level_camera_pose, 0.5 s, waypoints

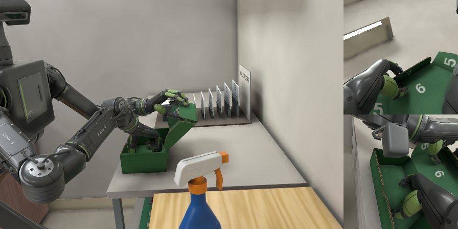R -118 436 969, 1 100 1, 73 -1 68, 72, tips 15 2 124, 23 89 125, 6 90 125, -10 41 65, -21 39 59. L 15 299 1020, 83 41 -38, -37 91 17, 34, tips 15 -23 125, 24 -73 126, 7 -72 126, -10 -40 66, -21 -39 59. Base. Camera 1272, -2 29 96, 100 7 0
R471609492501600501573499568072t500500500i500500500m500500500r500500500l500500500 L504575505583541462463591517034t500500500i500500500m500500500r500500500l500500500 B500500500

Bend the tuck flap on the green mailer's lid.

R470613492499600500573501568070t500503501i500499500m500500501r500500499l500500499 L504575505583541462462591517027t500499500i500507498m499503499r500500499
